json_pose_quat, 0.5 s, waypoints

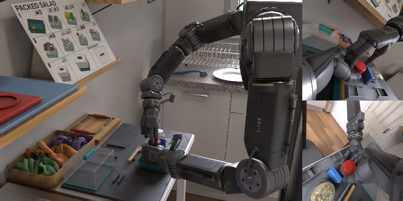R 393 -62 114, 1 -2 -100, -20 98 -2, 48, tips 13 10 105, 19 71 105, 5 71 105, -9 33 54, -18 32 49. L 392 -54 94, 11 -95 -31, -99 -11 0, 21, tips 13 -14 105, 13 -59 105, 5 -38 53, -9 -36 47, -18 -35 43. Base. Camera 159 960 684, 22 -90 -37, -97 -23 1
{"right": {"position": [0.393, -0.062, 0.114], "rotation": [0.004, -0.099, 0.995, -0.009], "gripper": 0.048, "thumb": [0.013, 0.010, 0.105], "index": [0.019, 0.071, 0.105], "middle": [0.005, 0.071, 0.105], "ring": [-0.009, 0.033, 0.054], "little": [-0.018, 0.032, 0.049]}, "left": {"position": [0.392, -0.054, 0.094], "rotation": [0.393, 0.604, -0.538, 0.438], "gripper": 0.021, "thumb": [0.013, -0.014, 0.105], "index": [0.013, -0.059, 0.105], "middle": [0.005, -0.038, 0.053], "ring": [-0.009, -0.036, 0.047], "little": [-0.018, -0.035, 0.043]}, "base": [0.000, 0.000, 0.000]}

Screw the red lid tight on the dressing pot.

{"right": {"position": [0.392, -0.060, 0.115], "rotation": [0.000, -0.530, 0.848, 0.002], "gripper": 0.051, "thumb": [0.013, 0.008, 0.105], "index": [0.020, 0.071, 0.105], "middle": [0.005, 0.070, 0.105], "ring": [-0.009, 0.033, 0.055], "little": [-0.018, 0.033, 0.050]}, "left": {"position": [0.392, -0.054, 0.093], "rotation": [0.393, 0.604, -0.538, 0.437], "gripper": 0.007, "thumb": [0.014, -0.036, 0.100], "index": [0.016, -0.038, 0.098]}}
